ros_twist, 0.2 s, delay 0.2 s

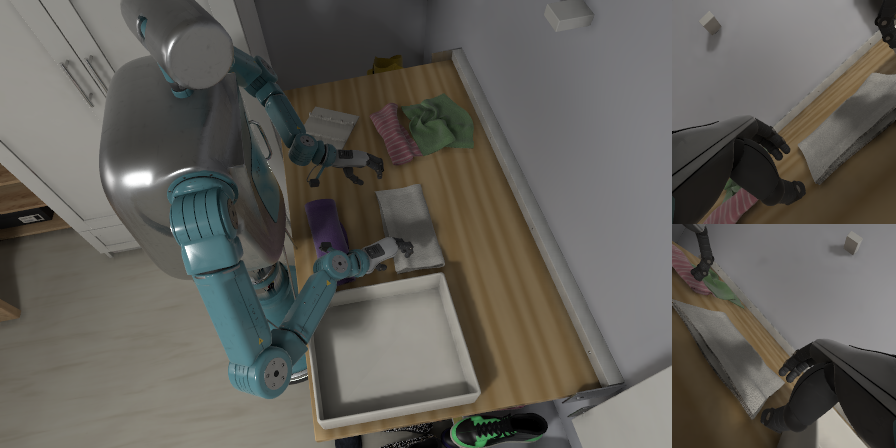R 397 -170 859, 36 10 -93, 89 25 37, 52, tips 15 13 124, 21 80 125, 4 81 125. L 397 110 854, 40 -8 -91, -91 9 -40, 44, tips 15 -17 124, 21 -76 125, 4 -77 125. Base. Camera 252 -715 1915, 2 55 -84, 98 -19 -11

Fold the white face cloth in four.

right_twist: {linear: {x: 0.034, y: 0.049, z: 0.030}, angular: {x: -0.10, y: 0.15, z: 0.55}}
right_gripper: {position: 0.058}
right_thumb: {thumb_x: 0.000, thumb_y: 0.000, thumb_z: 0.000}
right_index: {index_x: 0.000, index_y: 0.006, index_z: 0.000}
right_middle: {middle_x: 0.000, middle_y: 0.000, middle_z: 0.000}
left_twist: {linear: {x: 0.000, y: 0.014, z: 0.037}, angular: {x: -0.05, y: 0.14, z: -0.01}}
left_gripper: {position: 0.045}
left_thumb: {thumb_x: 0.000, thumb_y: 0.000, thumb_z: 0.000}
left_index: {index_x: 0.000, index_y: 0.000, index_z: 0.000}
left_middle: {middle_x: 0.000, middle_y: 0.000, middle_z: 0.000}
cmd_vel: {linear: {x: 0.000, y: 0.000}, angular: {z: 0.00}}
